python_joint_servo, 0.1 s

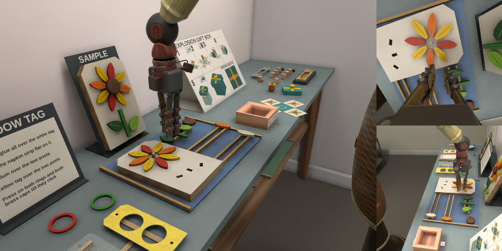R joints -26 45 21 76 0 38 -59, 636 294 90, 0 0 -100, 100 -9 0, 21. Torso joints 327. Camera 68 814 465, 62 -66 -43, -74 -68 -3
arm.servo_j([-0.451, 0.786, 0.361, 1.327, 0.001, 0.666, -1.031])
arm.gripper.move(0.021)
torso.move(0.327)

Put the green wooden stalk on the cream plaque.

arm.servo_j([-0.401, 0.800, 0.358, 1.307, 0.003, 0.675, -0.654])
